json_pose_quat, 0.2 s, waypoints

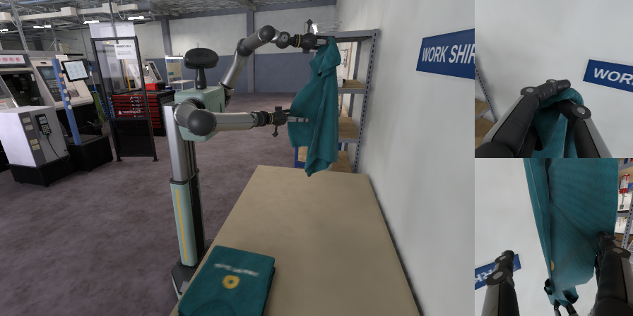R 585 -26 540, 76 65 -8, -65 76 -1, 126, tips 0 -76 145, 23 74 147, 0 74 147, -23 74 147. L 715 88 881, 94 34 -9, 34 -94 1, 0, tips 0 -8 140, 23 15 139, 0 -18 152, -23 13 140. Base. Camera 686 -1312 822, -29 88 -36, 95 30 -3
{"right": {"position": [0.585, -0.026, 0.540], "rotation": [0.637, -0.258, 0.689, 0.230], "gripper": 0.126, "thumb": [0.000, -0.076, 0.145], "index": [0.023, 0.074, 0.147], "middle": [0.000, 0.074, 0.147], "ring": [-0.023, 0.074, 0.147]}, "left": {"position": [0.715, 0.088, 0.881], "rotation": [0.114, -0.727, -0.130, -0.665], "gripper": 0.000, "thumb": [0.000, -0.008, 0.140], "index": [0.023, 0.015, 0.139], "middle": [0.000, -0.018, 0.152], "ring": [-0.023, 0.013, 0.140]}, "base": [0.000, 0.000, 0.000]}

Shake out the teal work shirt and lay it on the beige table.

{"right": {"thumb": [0.000, -0.075, 0.145]}, "left": {"rotation": [0.114, -0.726, -0.130, -0.666], "thumb": [0.000, -0.025, 0.127], "index": [0.023, 0.015, 0.138], "middle": [0.000, 0.018, 0.136], "ring": [-0.023, 0.014, 0.138]}}
